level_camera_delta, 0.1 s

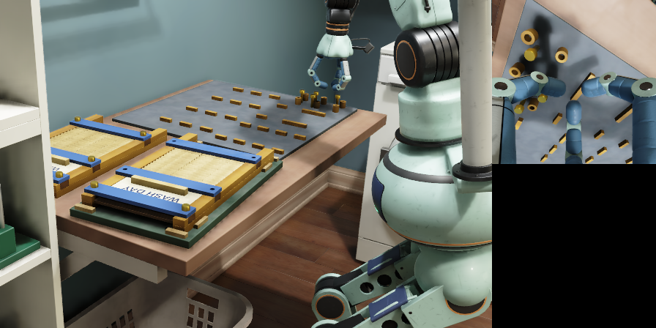R 250 471 1720, -1 100 -1, -48 -1 -87, 20, tips 0 -18 132, 15 9 132, -16 9 133. Base. Camera 550, 2 38 93, 100 -4 0

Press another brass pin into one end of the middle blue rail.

R521509542501500499501t500500501i500500500m500500500 B500500500
